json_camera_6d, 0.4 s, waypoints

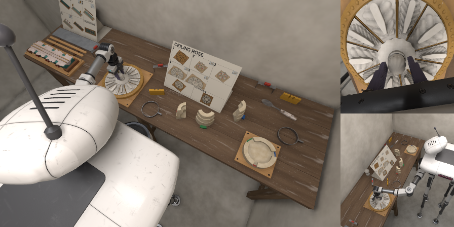R -335 -258 1155, 8 45 89, 36 -84 40, 45. Base. Camera 965, -7 -45 -89
{"arm": {"position": [-0.335, -0.258, 1.155], "rotation": [-0.930, -0.288, 0.230, 0.360, -0.843, 0.400], "gripper": 0.045}, "base": [0.000, 0.000, 0.000]}

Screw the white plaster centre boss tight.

{"arm": {"position": [-0.335, -0.258, 1.155], "rotation": [-0.854, 0.489, -0.180, -0.515, -0.743, 0.427], "gripper": 0.045}, "base": [0.000, 0.000, 0.000]}
